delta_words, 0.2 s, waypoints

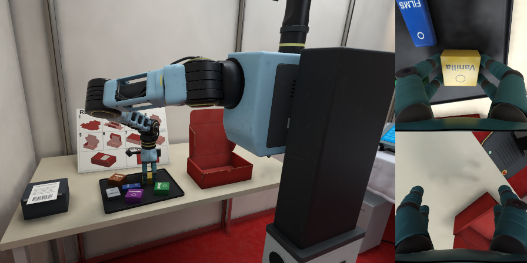R 333 367 992, 0 100 0, -36 0 -93, 112, tips 18 -66 131, 19 66 131, -19 66 131, -19 -66 131. L -186 468 873, 0 100 0, -23 0 97, 52, tips 19 33 131, 19 -35 131, -19 -35 131, -19 33 131. Base. Camera 1273, 1 28 96, 100 -4 0

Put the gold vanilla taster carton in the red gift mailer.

R right 0 close 1t500500500i500500500m500499500r500500500 L near 2 close 18t500486497i500522496m500522496r500480496 B500500500
